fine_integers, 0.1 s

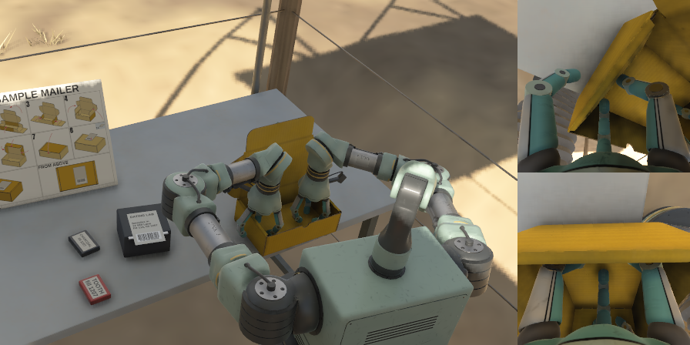R 564 -152 18, 1 1 -100, -93 37 -1, 32, tips 0 -24 147, 20 12 147, -21 12 147. L 528 13 44, 8 0 -100, 95 -30 8, 54, tips 0 30 148, 40 -23 147, -26 -14 147. Base. Camera -678 631 1291, 71 -35 -62, -35 -93 12
56410,-15234,1771,-17604,25874,-1,3186,0,-2411,14690,2000,1216,14653,-2118,1187,14674,52802,1264,4351,24884,18342,955,5431,0,2964,14751,4032,-2288,14674,-2604,-1376,14723,0,0,0

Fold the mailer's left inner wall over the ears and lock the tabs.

56193,-15327,54,-17617,25890,17,3969,0,-2580,14753,2448,2135,15117,-2086,1299,14751,52702,2065,4221,24998,18389,996,3481,0,2316,14631,4032,-2258,14670,-1988,-1117,14662,-1,3,2
